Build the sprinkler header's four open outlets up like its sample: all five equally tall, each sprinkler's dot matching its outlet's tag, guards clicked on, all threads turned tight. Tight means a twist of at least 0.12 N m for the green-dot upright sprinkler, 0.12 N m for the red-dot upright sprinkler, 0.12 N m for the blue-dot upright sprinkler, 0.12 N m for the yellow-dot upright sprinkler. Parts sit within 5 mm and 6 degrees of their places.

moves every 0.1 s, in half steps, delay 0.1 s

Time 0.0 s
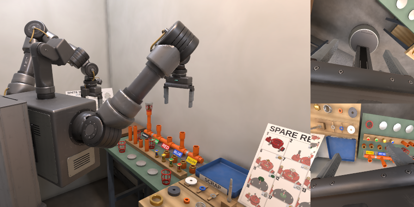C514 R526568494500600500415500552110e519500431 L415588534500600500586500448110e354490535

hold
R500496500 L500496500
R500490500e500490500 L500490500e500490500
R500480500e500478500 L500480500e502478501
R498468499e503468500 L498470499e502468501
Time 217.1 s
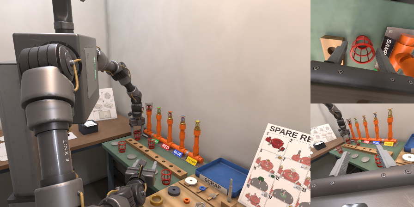C514 R492624465517500598598500483066e457596342 L465665634500600500585500553069e440543606

hold
L502500501500500500460
L502500501500500500460
L500500500500500500460
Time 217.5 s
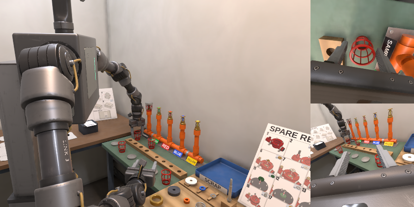C514 R492624464517500598598500483066e457596342 L465666634500600500585500553069e441544605

L500500500500500500460
L500500500500500500490
L500500500500500500490
L500500500500500500490
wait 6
L498500499
hold
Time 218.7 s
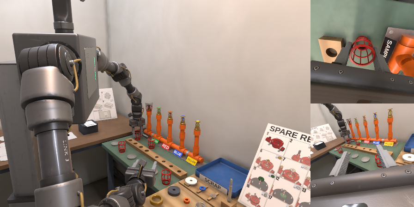C514 R492624464517500598598500483066e457596342 L465666634500600500585500553050e441545605

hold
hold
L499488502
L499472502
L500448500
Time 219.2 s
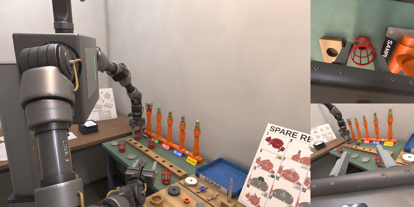C514 R492624465517500598598500483066e457596342 L465665634500600500585500553050e440544606

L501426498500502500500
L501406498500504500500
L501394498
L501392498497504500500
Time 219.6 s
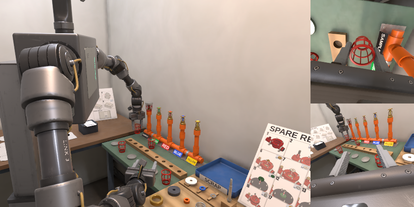C514 R492624465517500598598500483066e457596342 L465650635501600501586499552052e433531610

L504392498499504502500
L508392496499504502500
L511394496499504502500
L515394496500504500500
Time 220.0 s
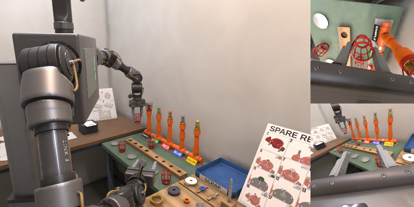C514 R492624465517499598598500483066e457596342 L466626634501600500587499549050e420521612

L521394496500504500500
L530400493499504502500
L543412490
Re498500499 L559422484499502502500e548472499
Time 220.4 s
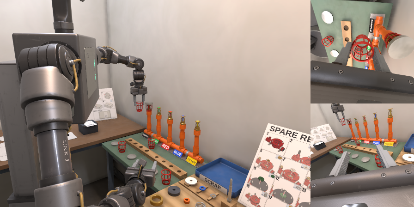C514 R492624464517499598598500483066e457596342 L470604633501600500589499546050e416517613

L570430483499504502500e562454494
L576428482502504501500e569442492
L574428481502504501500e571436486
L572432481500504500500e569440482
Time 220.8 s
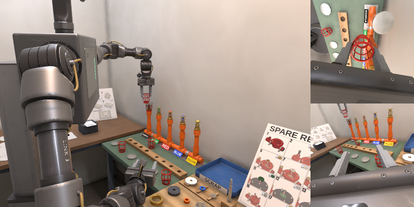C514 R492624465517500598598500483066e457596342 L484588630500600500590500544050e428509612

L566440485e564446478
L558468486500502500500
L548500489
L536538492500504500500
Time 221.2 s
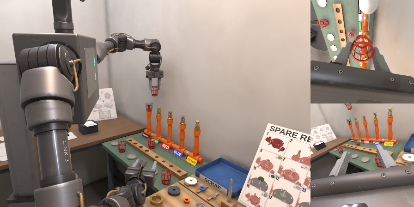C514 R492624464517499598598500483066e457596342 L499576626500600500591500542050e442498607

L524566495
L512574497500502497500
L506564499500502497500
L501546498
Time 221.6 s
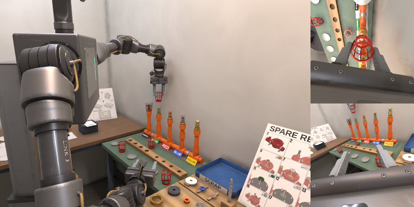C514 R492624465517500598598500483066e457596342 L504588625500600500591500541050e449502606

L501528498500502500500
L500512500
L500502500
hold
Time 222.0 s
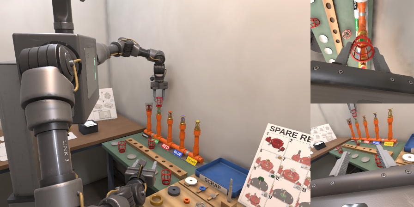C514 R492624464517500598598500483066e457596342 L505595624500600500592500539050e450505606

hold
L498506499
L501516498
L501530498
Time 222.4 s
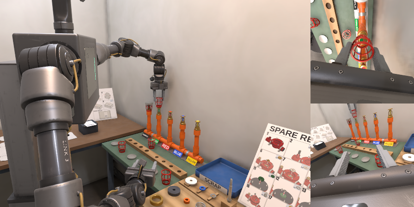C514 R492624464517500598598500483066e457596342 L505596624500600500592500539050e450505606

L502540501
L499548502
L500548500
L500546500
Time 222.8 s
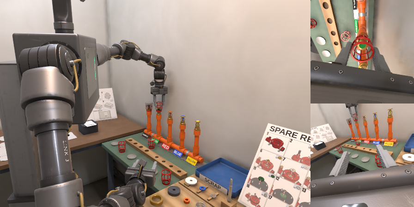C514 R492624465517500598598500483066e457596342 L505606624500600500592500539050e452509606

L500542500
L500532500
L498528499
L499530502
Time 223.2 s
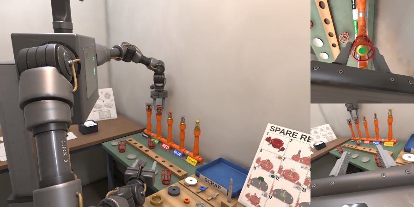C514 R491624464517499598598500483066e457596342 L505611624501600500592499539050e454513605

hold
L498522506
L499512504
L498502503
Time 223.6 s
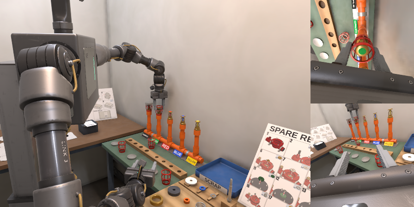C514 R491624464517499598598500483066e457596342 L505612624501600500592500539050e454513605

L499492502
L499486502
L500482500
hold
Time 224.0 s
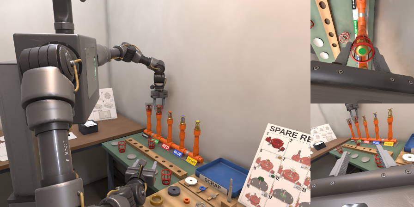C514 R492624465517500598598500483066e457596342 L505610625500600500592500539050e453513605

hold
hold
L500500500
hold
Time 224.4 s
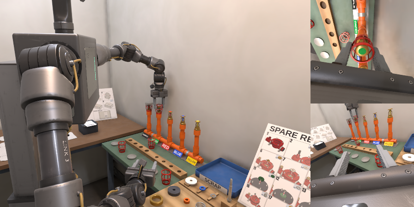C514 R492624464517500598598500483066e457596342 L505609625500600500592500539050e453512606

hold
hold
L498502499
L500508500
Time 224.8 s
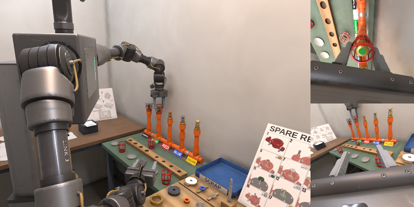C514 R492624464517500598598500483066e457596342 L505609624500600500592500539050e453512606

L500512500
L500510500
hold
L498500499500500500515
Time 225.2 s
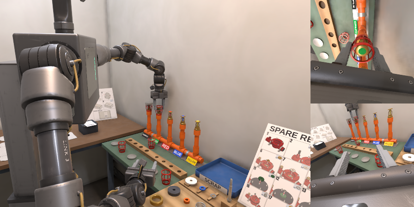C514 R492624465517500598598500483066e457596342 L505612625500600499592500539050e453513605

hold
L500500500
hold
L500498500
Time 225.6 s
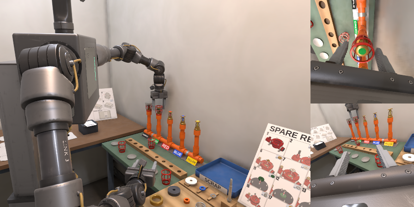C514 R492624464517500598598500483066e457596342 L505612625500600499592500539065e453513605

L500488500
L498476499
L498462499
L498454496
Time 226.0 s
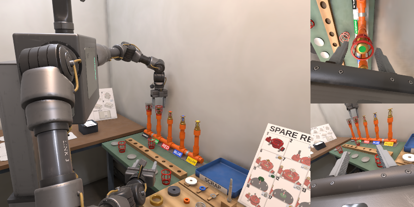C514 R492624465517500598598500483066e457596342 L505608624500600499592500539065e453512606

L492462481500502500500
L482478461
L470496440502504501500
L464512428500506500503
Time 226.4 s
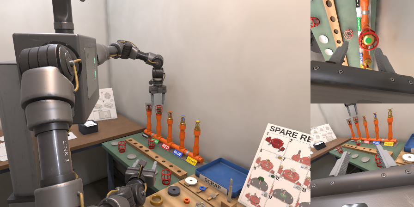C514 R492624464517500598598500483066e457596342 L502601619500600500592500538065e447508607

L464536431500506500500
L470560440500504500500
L479584454500506500500e500542503
L486598469499506502500
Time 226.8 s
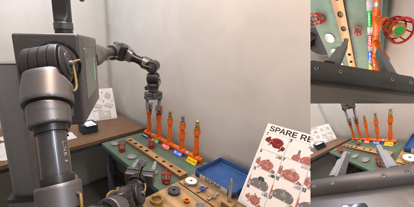C514 R492624464517499598598500483066e457596342 L495611605500600501594499534068e441512609

L490604480499506502500
L494604488498506499500
L496600492500506497500
L498594493501506498500
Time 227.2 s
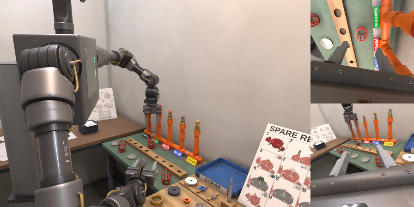C514 R492624464517500598598500483066e457596342 L493634601500600500595500530068e447522608

L498580496500506500500
L498562499
L500544500
L500524500501502498500
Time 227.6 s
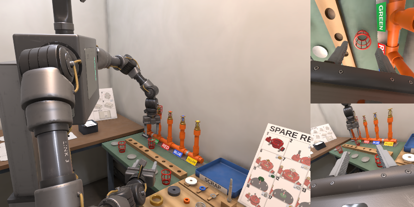C514 R492624464517500598598500483066e457596342 L492650600499600500596501527068e453532604

L500510500
hold
hold
hold
L500506500
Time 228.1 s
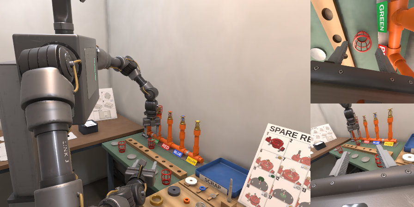C514 R492624464517500598598500483066e457596342 L493652600500600501597500526068e454534604

L500518500
L501532498497500500500
L501544498
L500546500500500500500
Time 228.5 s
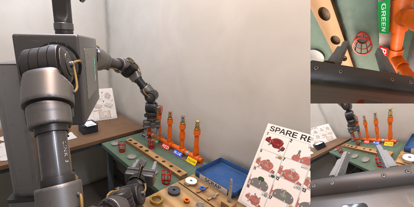C514 R492624464517500598598500483066e457596342 L493657600500600499596500526068e455536602

L500542500
L498530499
L498516499
L500506500
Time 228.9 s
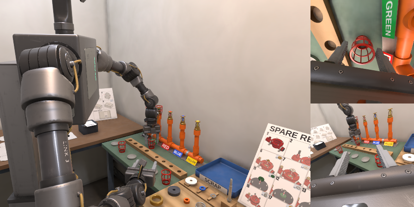C514 R492624465517500598598500483066e457596342 L493665600500600500597500526068e458543599

hold
hold
L500500500500500500460
L500500500500500500460
L500500500500500500460
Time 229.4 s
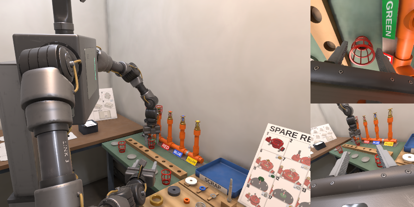C514 R492624464517500598598500483066e457596342 L493666600500600500596500526062e459544599

L500500500500500500460
L500500500500500500490
L498500499500500500490
L498500499500500500490
L500500500
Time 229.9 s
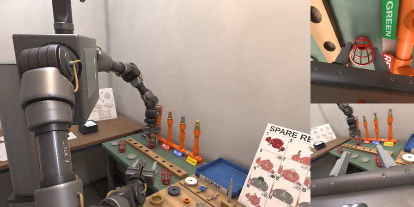C514 R492624464517500598598500483066e457596342 L493666600500600500596500526050e459544599

hold
hold
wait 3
L500488500
L500474500
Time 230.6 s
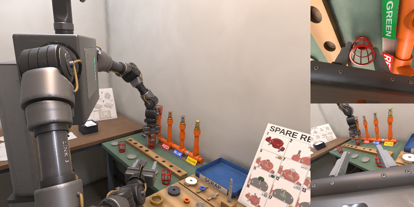C514 R492624464517500598598500483066e457596342 L493666600500600500596500526050e459544599

L500450500500502500500
L500428500
L503410500500504500500e478434523
L503398500500504500500e472434524
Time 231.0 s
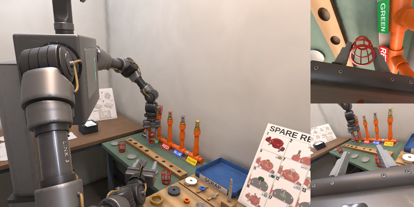C514 R492624465517500598598500483066e457596342 L493653600500600500597500525050e455536603

L506394499499504502500e470436520
L508396499499504502500e471444516
L514396501500504500500
L516396502502504501500
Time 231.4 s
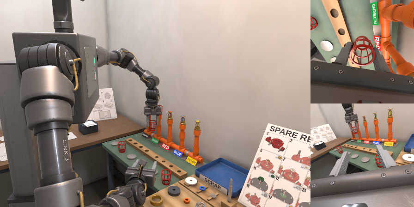C514 R492624464517499598598500483066e457596342 L494630600501600500598499522050e448522607

L524396501500504503500
L533400500499504502500
L547408500499504502500
L559416502502504501500
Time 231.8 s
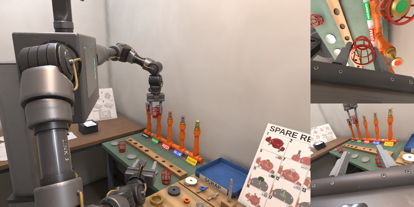C514 R492624464517499598598500483066e457596342 L500608600501600500598499519050e445513608

L573436502502504501500
L580456503500504500500
L574470501500504500500
L559482502e556484469
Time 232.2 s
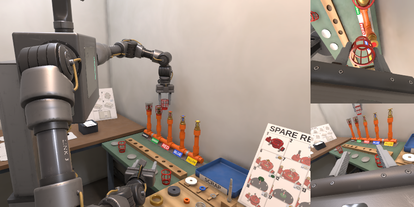C514 R492624464517500598598500483066e457596342 L516596601500600500599500516050e457507603

L539496502500502500500
L522504501
L507506500
L500502500501500498500
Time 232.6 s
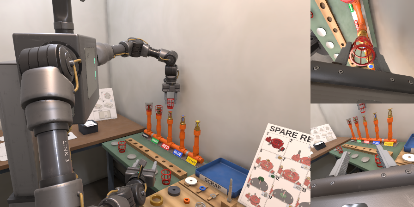C514 R492624464517500598598500483066e457596342 L524595601500600499599500514050e466505598

hold
hold
L500500500
hold
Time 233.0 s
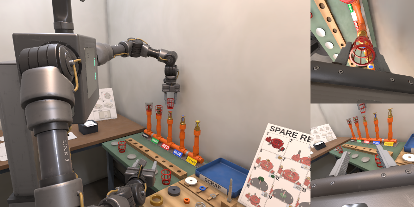C514 R492624464517500598598500483066e457596342 L524595601500600500599500514050e466505598

L500506500
L498514499
L498524499
L501532498
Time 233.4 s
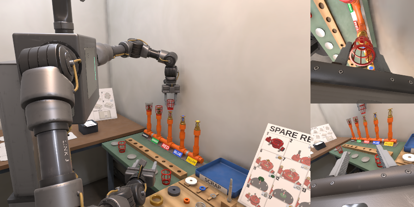C514 R492624464517500598598500483066e457596342 L523597601500600500599500514050e466506598

L500538500
L500542500
L500544500
L500546500
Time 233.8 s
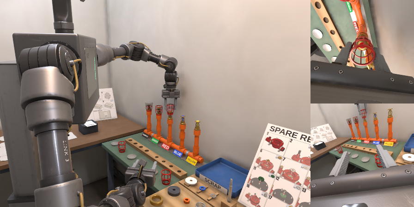C514 R492624464517500598598500483066e457596342 L524606601500600500599500514050e467511598

L500544500
L500542500
L500534500
L498530499
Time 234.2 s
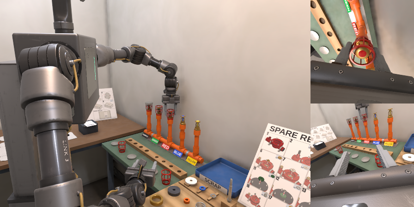C514 R492624464517499598598500483066e457596342 L524614601500600500599500514050e469516597

L499534502
hold
L498526506
L499516504
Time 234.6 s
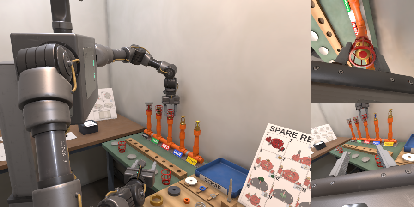C514 R491624464517499598598500483066e457596342 L524615600501600500599499514050e470517597

L500504503
L499492502
L500484500
L500482500
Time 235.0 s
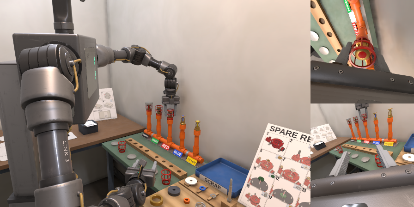C514 R492624465517500598598500483066e457596342 L524615601500600500599500514049e469517597

L498488499
L498494499
hold
hold
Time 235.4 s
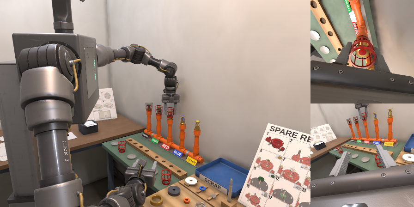C514 R492624464517500598598500483066e457596342 L523613600500600500599500514049e469515597

hold
L500506500
L500512500
L500514500
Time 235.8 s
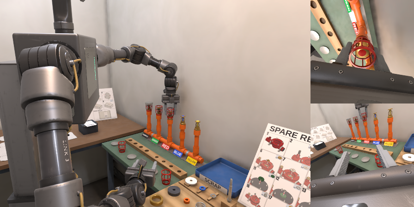C514 R492624464517500598598500483066e457596342 L524614601500600500599500514049e469515597

L500512500500500500517
hold
L500502500
hold
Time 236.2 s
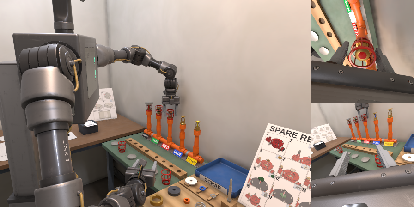C514 R492624465517500598598500483066e457596342 L524616601500600500599500514066e469517597

L498498499
L500486500
L500474500
L500458500
